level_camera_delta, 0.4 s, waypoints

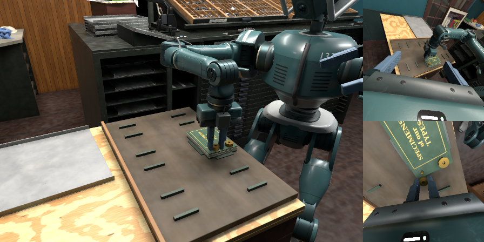R 103 394 608, 0 100 -1, 98 1 20, 21. L 320 154 508, -89 42 15, 10 -13 99, 110. Base. Camera 490, 1 47 89, 100 -2 0

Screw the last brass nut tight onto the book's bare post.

R498502512500500500494 B500500500
